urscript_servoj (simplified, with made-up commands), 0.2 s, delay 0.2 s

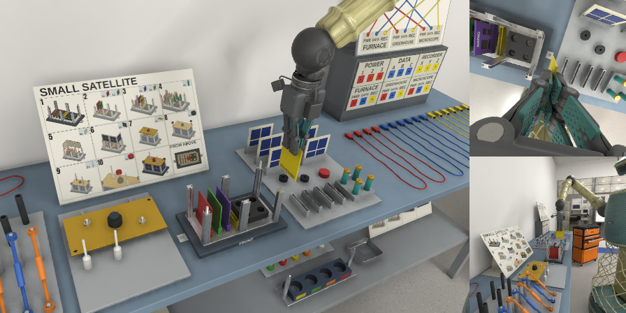R joints 142 29 31 122 -58 -50 84, 617 -159 1024, 0 0 -100, -46 -89 0, 2. Torso joints 657. Camera 333 580 1518, 42 -70 -57, -82 -56 9
servoj([2.4736, 0.5140, 0.5455, 2.1243, -1.0108, -0.8772, 1.4638])
rq_move(250)
set_torso([0.657])

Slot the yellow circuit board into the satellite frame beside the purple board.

servoj([2.3677, 0.3802, 0.6486, 1.9665, -0.9446, -0.8902, 1.4794])
rq_move(255)
